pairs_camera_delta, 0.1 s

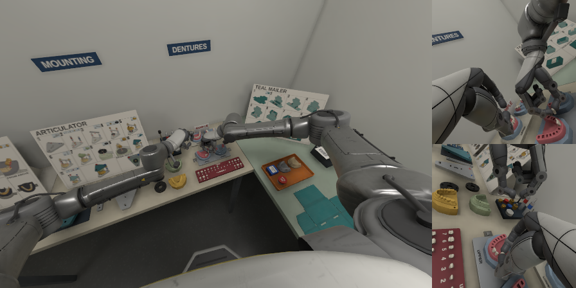R -41 42 800, -6 75 66, -95 -25 20, 0, tips 18 41 122, 19 60 124, 7 47 76, -11 44 67. L -128 -11 736, 27 17 95, -39 92 -5, 0, tips 18 -39 122, 19 -63 124, 7 -47 80, -11 -43 71. Base. Head -12 48. Camera 1526, 0 -66 -75

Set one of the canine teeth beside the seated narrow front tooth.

R: position x=-6 y=+2 z=+5 rotation rx=-0.1 ry=-2.5 rz=-2.4 thumb thumb_x=+1 thumb_y=+3 thumb_z=+0 index index_x=+0 index_y=-2 index_z=-1 middle middle_x=+0 middle_y=+0 middle_z=+0 ring ring_x=+0 ring_y=+0 ring_z=+0 | L: position x=+0 y=+0 z=+0 thumb thumb_x=+0 thumb_y=+0 thumb_z=+0 index index_x=-1 index_y=+0 index_z=+0 middle middle_x=+0 middle_y=+0 middle_z=+0 ring ring_x=+0 ring_y=+0 ring_z=+1 | base forward=+0 left=+0 turn_left=+0.0
